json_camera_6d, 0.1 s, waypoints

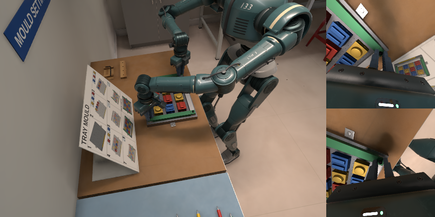R 97 -202 1194, 6 65 76, 70 -57 43, 18. L -64 38 996, 6 64 76, -71 56 -42, 12. Base. Camera 832, -6 -65 -76
{"right": {"position": [0.097, -0.202, 1.194], "rotation": [-0.710, -0.507, 0.489, 0.702, -0.569, 0.428], "gripper": 0.018}, "left": {"position": [-0.064, 0.038, 0.996], "rotation": [0.699, 0.519, -0.492, -0.713, 0.564, -0.417], "gripper": 0.012}, "base": [0.000, 0.000, 0.000]}

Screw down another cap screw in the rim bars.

{"right": {"position": [0.097, -0.203, 1.194], "rotation": [-0.941, -0.218, 0.260, 0.334, -0.731, 0.595], "gripper": 0.019}, "left": {"position": [-0.064, 0.039, 0.996], "rotation": [0.273, 0.723, -0.634, -0.960, 0.247, -0.132], "gripper": 0.000}, "base": [0.000, 0.000, 0.000]}
